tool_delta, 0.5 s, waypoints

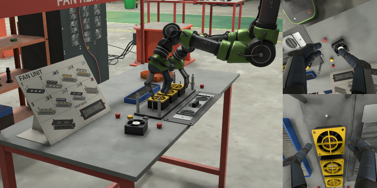R 173 580 1856, 1 100 0, 88 -1 -47, 96, tips 0 -57 145, 12 56 146, -12 55 146. L 62 469 1406, 0 100 0, -80 0 -60, 44, tips 0 31 145, 12 -30 146, -12 -30 146. Base. Camera 647, 0 32 95, 100 1 0

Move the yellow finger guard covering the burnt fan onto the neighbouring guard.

R500500506500500500482t500511500i500489500m500489500 L500500500500500500501t500501500i500500500m500501499 B500500500
